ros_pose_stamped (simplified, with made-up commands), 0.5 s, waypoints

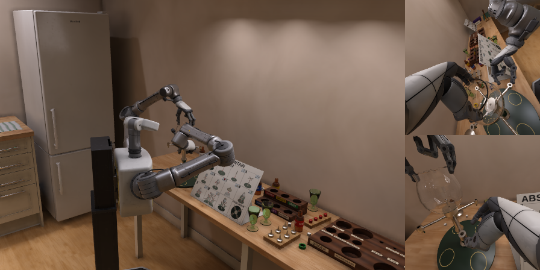R 383 272 1034, -15 69 -71, 98 22 0, 22, tips 14 23 134, 17 76 135, 7 47 80, -11 43 71. L 415 379 1173, -1 -1 -100, -69 72 0, 77, tips 11 -5 134, 25 -98 135, 6 -99 135, -11 -47 60. Base. Camera -147 -1698 1782, 30 91 -30, 95 -30 3
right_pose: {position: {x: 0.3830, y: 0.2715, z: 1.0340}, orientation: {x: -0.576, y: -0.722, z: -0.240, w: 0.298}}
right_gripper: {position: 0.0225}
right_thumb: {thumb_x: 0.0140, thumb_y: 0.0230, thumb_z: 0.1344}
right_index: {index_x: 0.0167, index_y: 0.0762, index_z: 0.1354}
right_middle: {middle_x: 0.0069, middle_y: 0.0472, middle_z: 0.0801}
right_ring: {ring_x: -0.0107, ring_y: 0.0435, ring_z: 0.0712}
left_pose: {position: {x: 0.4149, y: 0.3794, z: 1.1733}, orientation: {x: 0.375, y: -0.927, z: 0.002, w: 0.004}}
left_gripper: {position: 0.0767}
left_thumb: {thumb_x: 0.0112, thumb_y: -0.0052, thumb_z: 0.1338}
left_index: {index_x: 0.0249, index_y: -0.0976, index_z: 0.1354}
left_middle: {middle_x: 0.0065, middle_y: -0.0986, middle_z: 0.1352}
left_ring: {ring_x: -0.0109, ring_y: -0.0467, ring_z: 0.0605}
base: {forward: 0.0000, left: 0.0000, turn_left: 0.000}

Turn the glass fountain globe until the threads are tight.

right_pose: {position: {x: 0.3722, y: 0.2722, z: 1.0336}, orientation: {x: -0.576, y: -0.722, z: -0.241, w: 0.298}}
right_gripper: {position: 0.0209}
right_thumb: {thumb_x: 0.0141, thumb_y: 0.0242, thumb_z: 0.1344}
right_index: {index_x: 0.0160, index_y: 0.0762, index_z: 0.1360}
right_middle: {middle_x: 0.0068, middle_y: 0.0473, middle_z: 0.0802}
right_ring: {ring_x: -0.0107, ring_y: 0.0435, ring_z: 0.0713}
left_pose: {position: {x: 0.4142, y: 0.3785, z: 1.1733}, orientation: {x: 0.369, y: -0.929, z: 0.003, w: 0.004}}
left_gripper: {position: 0.0622}
left_thumb: {thumb_x: 0.0112, thumb_y: -0.0441, thumb_z: 0.1278}
left_index: {index_x: 0.0247, index_y: -0.0778, index_z: 0.1347}
left_middle: {middle_x: 0.0065, middle_y: -0.0821, middle_z: 0.1326}
left_ring: {ring_x: -0.0116, ring_y: -0.0461, ring_z: 0.0603}
base: {forward: -0.0001, left: -0.0001, turn_left: 0.000}
